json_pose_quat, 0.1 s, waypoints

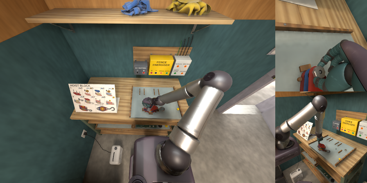R 464 90 86, -1 1 -100, 67 74 0, 9, tips 13 30 124, 16 64 125, 7 44 69, -10 40 61, -21 39 55. Base. Camera 19 155 865, 63 2 -78, 3 -100 0
{"arm": {"position": [0.464, 0.090, 0.086], "rotation": [0.004, -0.362, -0.932, -0.001], "gripper": 0.009, "thumb": [0.013, 0.030, 0.124], "index": [0.016, 0.064, 0.125], "middle": [0.007, 0.044, 0.069], "ring": [-0.010, 0.040, 0.061], "little": [-0.021, 0.039, 0.055]}, "base": [0.000, 0.000, 0.000]}

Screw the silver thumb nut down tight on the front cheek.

{"arm": {"position": [0.465, 0.089, 0.086], "rotation": [0.001, -0.584, -0.812, -0.001], "gripper": 0.000, "thumb": [0.019, 0.064, 0.109], "index": [0.021, 0.031, 0.109], "middle": [0.007, 0.044, 0.066], "ring": [-0.010, 0.041, 0.058], "little": [-0.021, 0.040, 0.053]}}
